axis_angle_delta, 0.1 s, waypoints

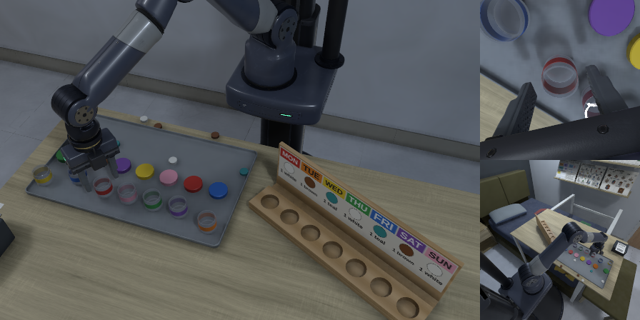R 579 -250 52, 1 0 -100, -84 55 -1, 58. Base. Camera 1118 302 871, -63 -24 -74, -34 94 -1

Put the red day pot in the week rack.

position: 0.0 0.0 -1.4; gripper: 3.6
base: 0.0 0.0 0.0
